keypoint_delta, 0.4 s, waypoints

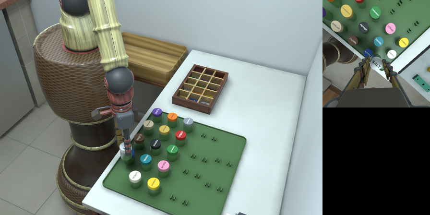R -118 824 731, 0 100 -1, 35 -1 -94, 39. Camera 1702, 0 66 75, 100 0 0

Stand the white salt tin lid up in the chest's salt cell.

R605499614501500498498501507
